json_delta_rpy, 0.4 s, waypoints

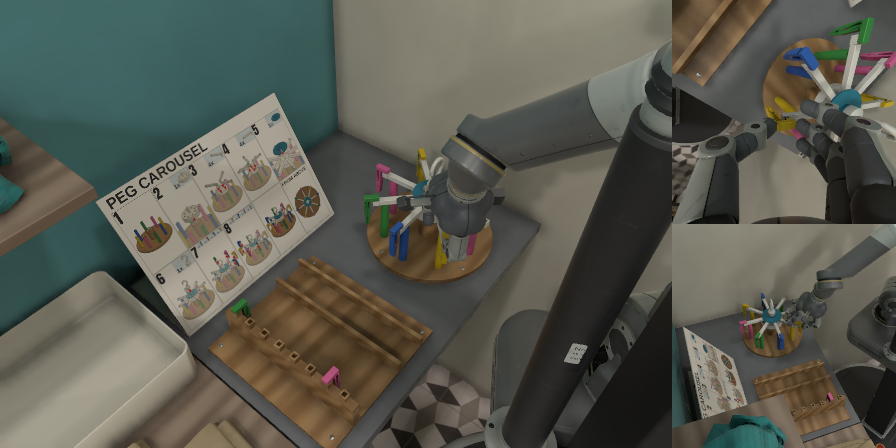R 302 282 143, 35 9 -93, 90 25 36, 25, tips 0 -22 175, 30 29 178, 0 27 183, -30 30 178. Base. Camera -388 292 847, 68 20 -71, 24 -97 -4

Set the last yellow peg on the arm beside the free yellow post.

{"arm": {"position": {"x": 1.7, "y": -1.2, "z": -6.6}, "rotation": {"roll": -0.1, "pitch": -0.1, "yaw": 0.0}, "grip": 0.07, "thumb": {"thumb_x": 0.0, "thumb_y": 5.3, "thumb_z": -1.6}, "index": {"index_x": 0.0, "index_y": -0.2, "index_z": -0.1}, "middle": {"middle_x": 0.0, "middle_y": -8.2, "middle_z": -2.0}, "ring": {"ring_x": 0.0, "ring_y": 0.0, "ring_z": -0.1}}}
